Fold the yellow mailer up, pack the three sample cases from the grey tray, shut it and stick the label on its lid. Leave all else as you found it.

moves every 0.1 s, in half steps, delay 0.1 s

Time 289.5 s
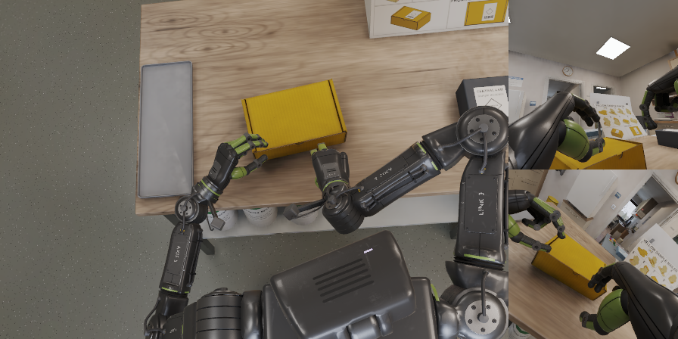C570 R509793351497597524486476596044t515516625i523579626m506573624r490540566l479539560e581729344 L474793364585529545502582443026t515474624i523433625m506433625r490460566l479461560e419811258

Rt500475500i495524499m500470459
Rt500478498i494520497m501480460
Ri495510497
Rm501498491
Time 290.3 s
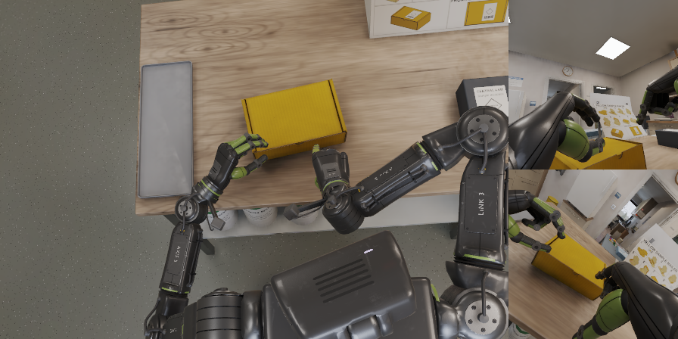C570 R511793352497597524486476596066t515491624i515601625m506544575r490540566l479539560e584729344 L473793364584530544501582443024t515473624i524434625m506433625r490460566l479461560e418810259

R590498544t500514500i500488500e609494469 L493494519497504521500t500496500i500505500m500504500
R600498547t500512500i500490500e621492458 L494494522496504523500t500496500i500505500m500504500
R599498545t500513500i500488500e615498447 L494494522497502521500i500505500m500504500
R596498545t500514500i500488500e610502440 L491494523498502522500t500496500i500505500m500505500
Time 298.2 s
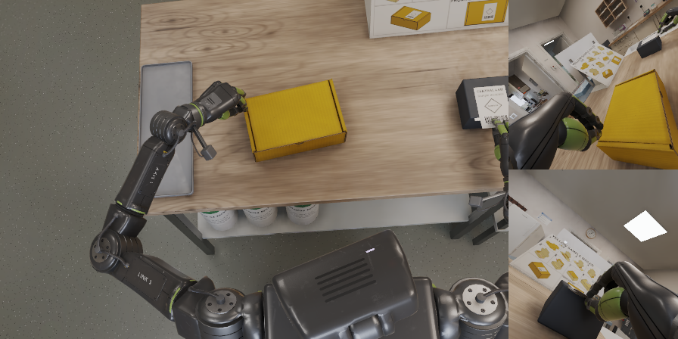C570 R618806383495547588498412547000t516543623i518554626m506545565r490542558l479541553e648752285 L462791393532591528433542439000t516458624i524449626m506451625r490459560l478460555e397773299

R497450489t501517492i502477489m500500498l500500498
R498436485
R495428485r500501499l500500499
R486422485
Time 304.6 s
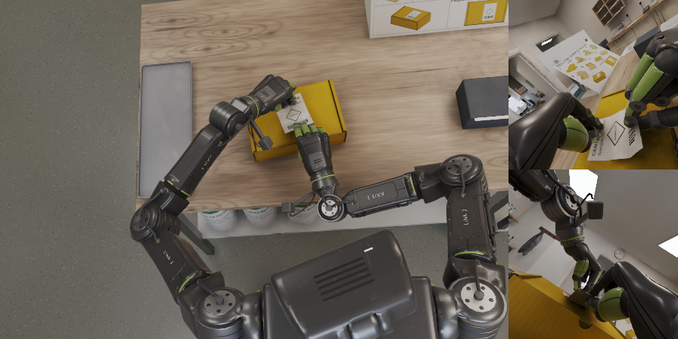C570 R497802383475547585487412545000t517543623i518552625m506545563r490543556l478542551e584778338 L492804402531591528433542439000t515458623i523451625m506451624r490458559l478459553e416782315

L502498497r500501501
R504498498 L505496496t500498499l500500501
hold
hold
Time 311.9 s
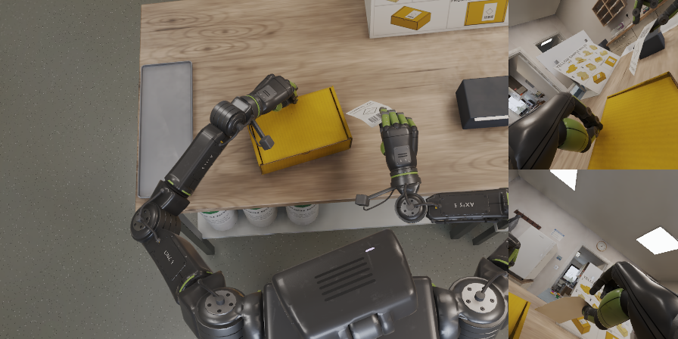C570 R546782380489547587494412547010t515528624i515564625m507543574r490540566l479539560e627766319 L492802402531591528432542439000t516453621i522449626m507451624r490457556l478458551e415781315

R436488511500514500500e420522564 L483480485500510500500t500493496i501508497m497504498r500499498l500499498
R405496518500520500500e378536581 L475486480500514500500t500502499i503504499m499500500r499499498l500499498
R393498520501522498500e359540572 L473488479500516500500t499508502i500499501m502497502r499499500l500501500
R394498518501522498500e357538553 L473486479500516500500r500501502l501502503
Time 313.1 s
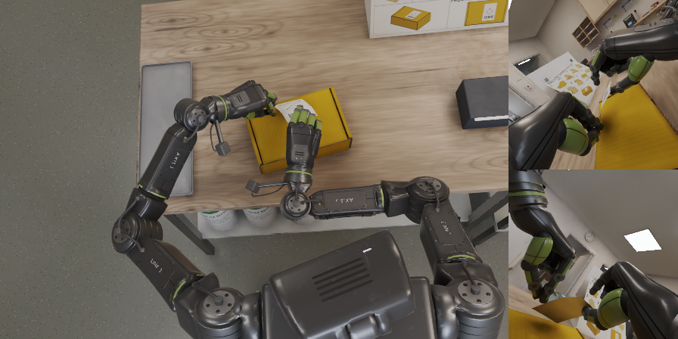C570 R498787384513547587507412546011t515528624i515564625m507543574r490540566l479539560e567792330 L479794391538590519419543460000t514457621i525450626m505450626r490458560l478460554e407777310

R505518496 L511500502i499500500m500501500
R505518491 L519502504
R505518487 L526506506l501500500
R505518484e504522481 L533506508
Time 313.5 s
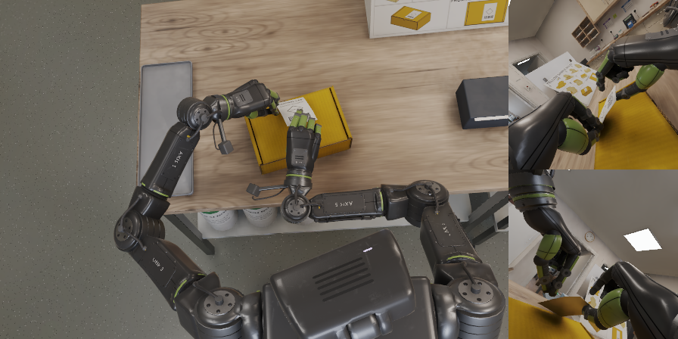C570 R498791383512547587507412546010t515528624i515564625m507543574r490540566l479539560e568794329 L482796392538591519419542460000t514457621i524450626m505450626r490458560l478460555e409778311

R506518485e503526476 L535506507
R505520487e504522481 L535506507i500501500
R505522487 L534508509
R504522489 L533510508
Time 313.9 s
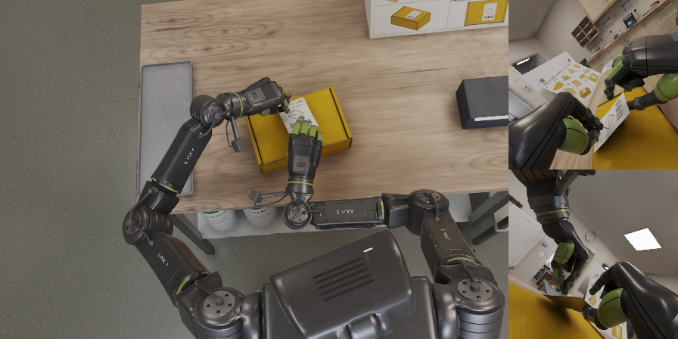C570 R499796380512547587507412546010t515528624i515564625m507543574r490540566l479539560e568799324 L490798394538591518419542460000t514457621i524450626m505450626r490458560l479460555e414779315

R504516493 L526510506
R503510495 L517514503
Rt499499499 L509520501i499502499
L504518498m500501499
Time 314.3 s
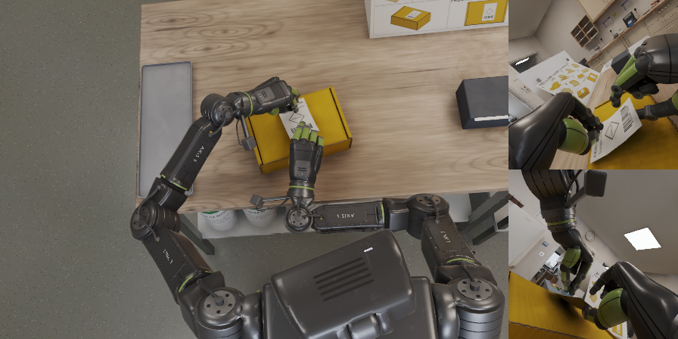C570 R500799379512547587507412546010t515528624i515564625m507543574r490540566l479539560e569800323 L493801396538591518419542460000t514457621i524450626m505450626r490458560l479460555e416781316

L502508497
hold
Rt500500501 L501498498
hold
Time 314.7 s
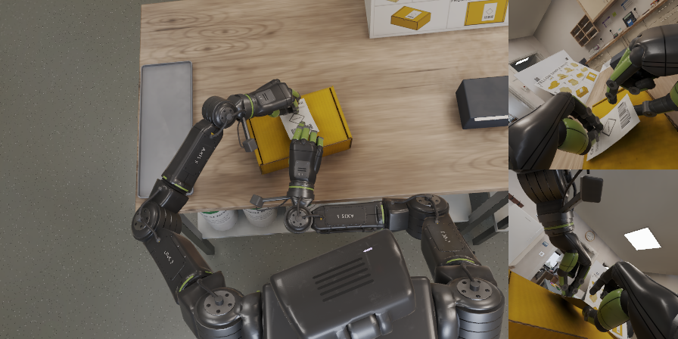C570 R499799379512547587507412546011t514527624i515564625m507543574r490540566l479539560e569800323 L493803396538591519419542460000t514457621i524450625m505450626r490458560l479460555e416781316

Rt501501501
hold
hold
hold
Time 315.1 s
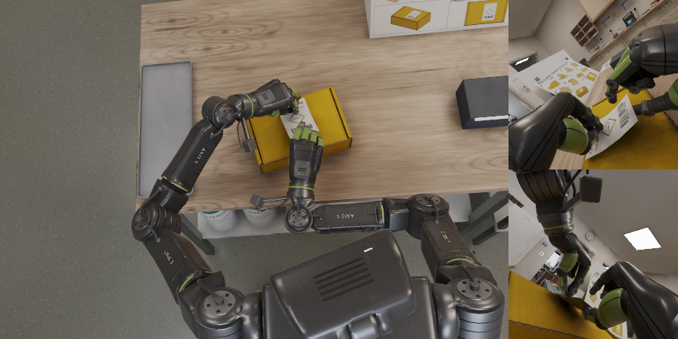C570 R499799379512547587507412546010t515528625i515564625m507543574r490540566l479539560e569800323 L493803396538591519419542460000t514457621i524450625m505450626r490458560l479460555e416781316

R504498493 L504496493
R504498489 L504494489502502501500
R503498488 L504494489
R501498487e500510488 L504496489
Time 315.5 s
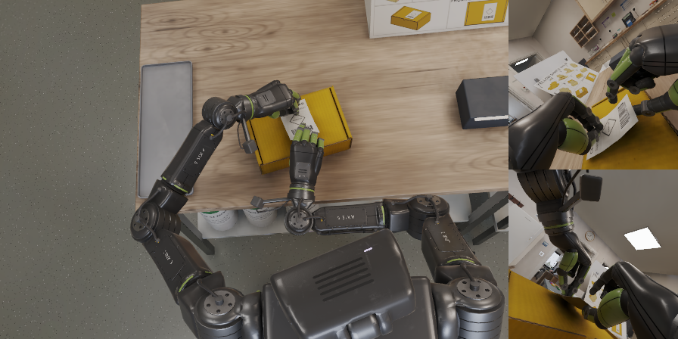C570 R500799378512547587507412546010t515528625i515564625m507543574r490540566l479539560e569801323 L494802394538591519418542461000t514457621i524450625m505450626r490458560l479460555e416781315

Re499514486 L504502493
R502498497t500500499 L502506497
L502508497499502502500
Re499504495 L502508497
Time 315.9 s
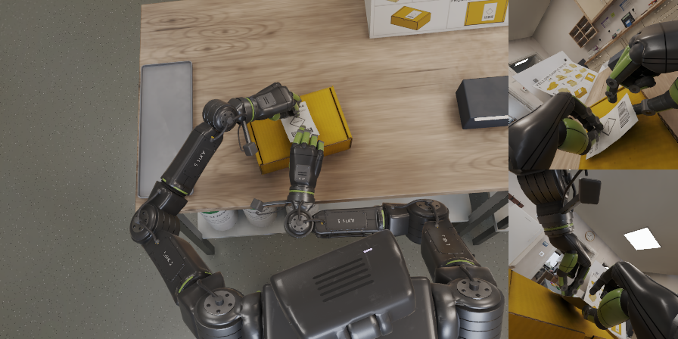C570 R500799377512547587507412546010t515529624i515564625m507543574r490540566l479539560e569803321 L494804393538591518418542461000t514457621i524450625m505450626r490458560l479460555e416782315

Rt500499500 L503506499500500500500
L503506499
L502506497
L502508497t500495498i498505499m500503498
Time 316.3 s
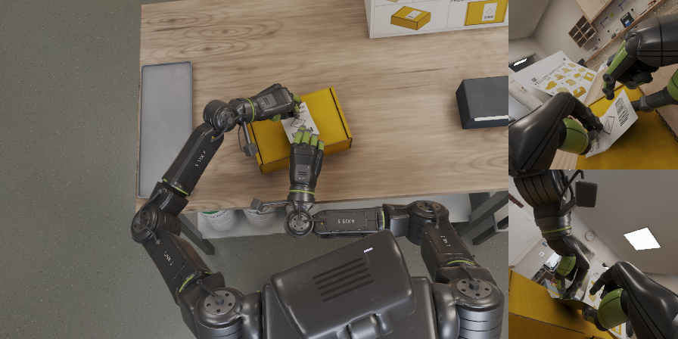C570 R500799377512547587507412546011t515528624i515564625m507543574r490540566l479539560e569803320 L494805393538591519418542461000t514456621i524450625m505450626r490458560l479460555e416782315

L503510499t502481491i496512495m499511493
L503512499t505469483i495518491m498517489r500500499l500500499
Lt506470483i495519490r500499497l500499498
Lm502515491
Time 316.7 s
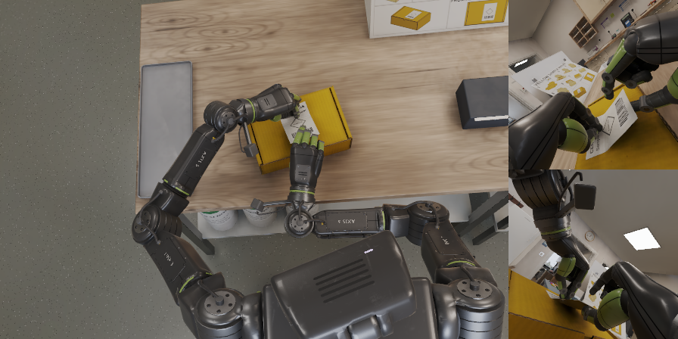C570 R500799377512547588507412546011t516528624i515564625m507543574r490540566l479539560e569803320 L494805394538590519418543461000t515452620i523452625m506451624r490458559l478459554e416783315

Rt499500501 L501510494t505472483i495517491m498516490r500499497l500499498
Li494516491
Ll500500499
Rt499501500 L503512495l500500499
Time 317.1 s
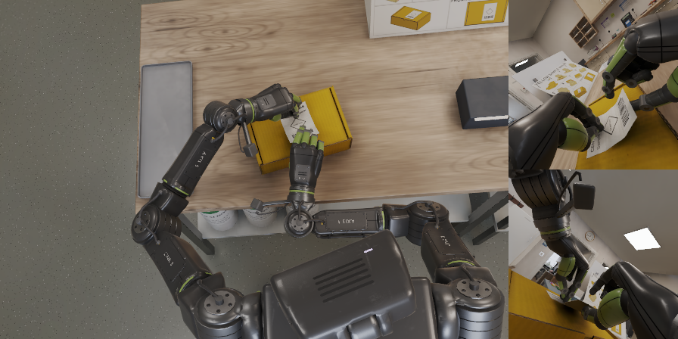C570 R500799377512547587507412546011t515527625i515564625m507543574r490540566l479539560e569803320 L494805394538590520418543461000t515451620i524452625m506451624r490457556l478458552e416783314

L503514495t503478487i495513493m498514492r500499498l500499498
L501516494t501485492i497509496m498509496
Lt500493496i498505498m498506498r500499498l500499498
L500518496t499502500i499501500m500502501r499499498l500499498
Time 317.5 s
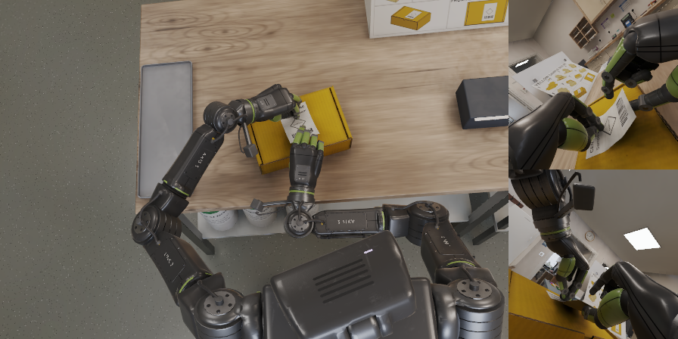C570 R500799377512547588507412546011t515528625i515564625m507543574r490540566l479539560e569803320 L494805394539590520418543461000t514448619i525452624m502453623r490456555l478457549e416783314

Rt499501499 L500518496t499510503i500498501m503497502r499499499l500500499
Lr500501502l501501502
Lt498508502m501498502r500502504l501502504
Lr500502505l501502505
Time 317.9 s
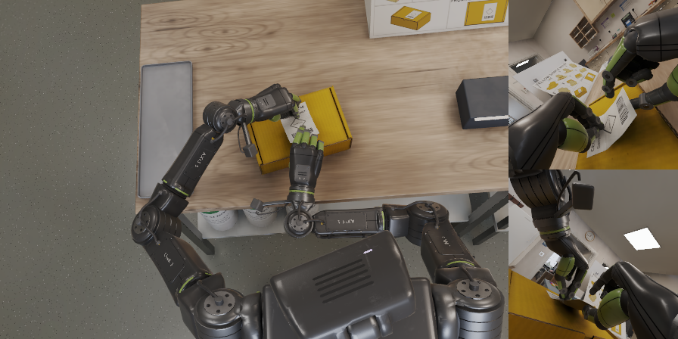C570 R500799377512547587507412546010t515529624i515564625m507543574r490540566l479539560e569803320 L493805394538590520419543461000t516451619i525450626m505452623r490457556l478458551e416783314

Lt497508502i500499500
Lr500500502
R502498497t499499500 Lr500500501l501500501
R504498493 Lt496508502i501499501m500497503
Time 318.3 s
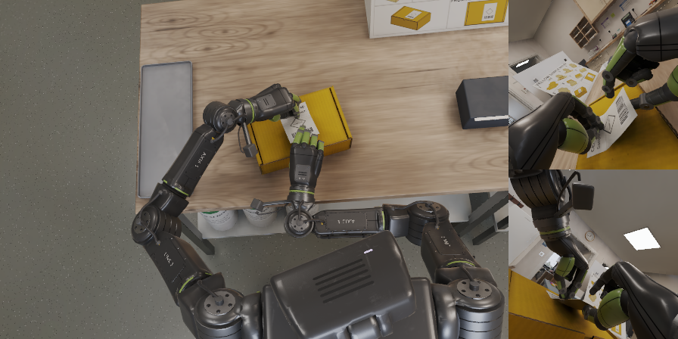C570 R500799377512547587507412546010t515528624i515564625m507543574r490540566l479539560e569803320 L494805394538590520418543461000t516451619i525450625m505452623r490458560l478459554e416783314

R505498491
R504498489
R503498488
R503498488 Lm499496503
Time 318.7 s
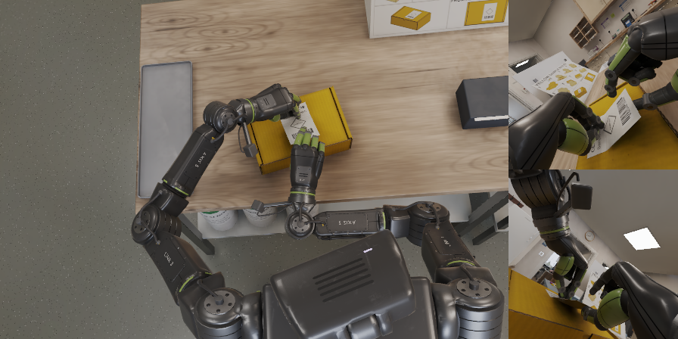C570 R500799375512547588507412546011t514528624i515564625m507543574r490540566l479539560e569804320 L494805394538590520418543462000t516453618i527448626m505453623r490458560l479459554e416783314

R503498490t500501500 Lt496506502
R505500491t501501500 Li499501500
R505500491
R504500493e501508491
